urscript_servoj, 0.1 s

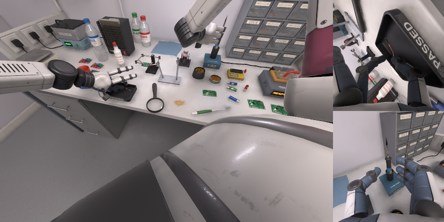R joints 154 23 4 108 65 80 52, 600 -549 200, 25 -94 -25, -97 -26 1, 35, tips 0 -27 145, 23 26 147, 0 25 147, -23 25 146. L joints 120 15 48 82 -9 -20 -94, 668 -68 35, 18 -72 -67, 26 69 -68, 11, tips 0 15 145, 23 -102 130, 0 -14 147, -23 -102 130. Torso joints 143. Camera 190 -37 421, 49 -29 -82, -51 -86 0
servoj([2.6924, 0.4090, 0.0645, 1.8768, 1.1360, 1.3937, 0.9095]) # right
rq_move(185) # right
set_thumb([0.000, -0.027, 0.145]) # right
set_index([0.023, 0.026, 0.147]) # right
set_middle([0.000, 0.025, 0.147]) # right
set_ring([-0.023, 0.025, 0.146]) # right
servoj([2.1026, 0.2551, 0.8443, 1.4262, -0.1517, -0.3503, -1.6467]) # left
rq_move(232) # left
set_thumb([0.000, 0.015, 0.145]) # left
set_index([0.023, -0.102, 0.130]) # left
set_middle([0.000, -0.014, 0.147]) # left
set_ring([-0.023, -0.102, 0.130]) # left
set_torso([0.143])

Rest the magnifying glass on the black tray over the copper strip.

rq_move(184) # right
servoj([2.1572, 0.2609, 0.8405, 1.4321, -0.1442, -0.3861, -1.6181]) # left
rq_move(231) # left
set_thumb([0.000, 0.016, 0.145]) # left
set_middle([0.000, -0.013, 0.147]) # left
